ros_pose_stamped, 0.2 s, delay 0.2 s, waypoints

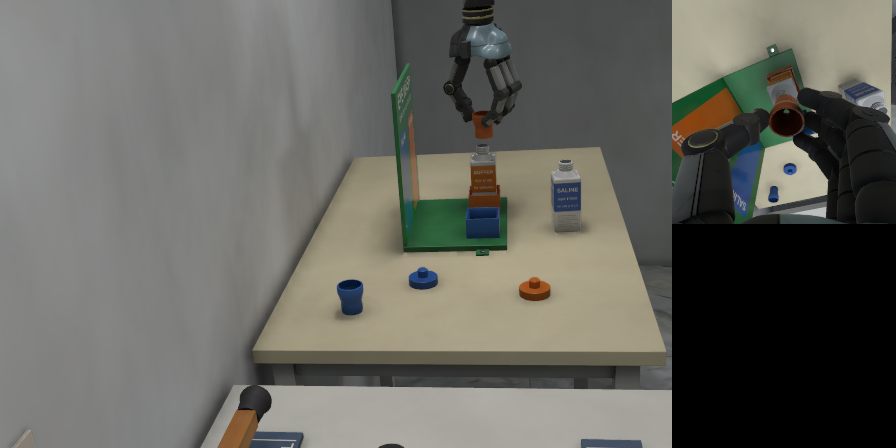R 824 -27 1018, 0 0 -100, -100 4 0, 38, tips 0 -29 175, 30 24 177, 0 33 179, -30 24 177. Base. Camera 141 1547 1465, 52 -77 -36, -85 -52 -10
pose: {position: {x: 0.8238, y: -0.0267, z: 1.0179}, orientation: {x: -0.692, y: 0.722, z: -0.001, w: 0.000}}
gripper: {position: 0.0384}
thumb: {thumb_x: 0.0000, thumb_y: -0.0287, thumb_z: 0.1753}
index: {index_x: 0.0303, index_y: 0.0237, index_z: 0.1770}
middle: {middle_x: 0.0000, middle_y: 0.0330, middle_z: 0.1786}
ring: {ring_x: -0.0303, ring_y: 0.0240, ring_z: 0.1769}
base: {forward: 0.0000, left: 0.0000, turn_left: 0.000}

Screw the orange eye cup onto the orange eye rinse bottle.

pose: {position: {x: 0.8245, y: -0.0254, z: 1.0127}, orientation: {x: -0.691, y: 0.723, z: -0.002, w: 0.000}}
gripper: {position: 0.0236}
thumb: {thumb_x: 0.0000, thumb_y: -0.0219, thumb_z: 0.1732}
index: {index_x: 0.0303, index_y: 0.0235, index_z: 0.1770}
middle: {middle_x: 0.0000, middle_y: 0.0209, middle_z: 0.1756}
ring: {ring_x: -0.0303, ring_y: 0.0238, ring_z: 0.1770}
base: {forward: -0.0001, left: 0.0000, turn_left: 0.000}
